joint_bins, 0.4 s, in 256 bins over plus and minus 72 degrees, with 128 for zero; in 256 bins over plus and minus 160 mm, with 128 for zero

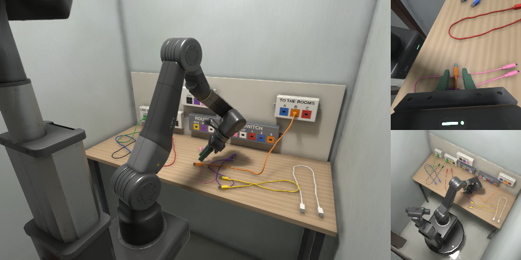R joints 15 37 89 30 82 -138, 436 -44 50, -25 58 -78, 93 37 -3, 30. Torso joints 371. Base. Camera -345 -433 555, 81 43 -39, 46 -89 -2

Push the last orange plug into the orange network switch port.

127 133 130 129 124 126 70 128 128 128 128
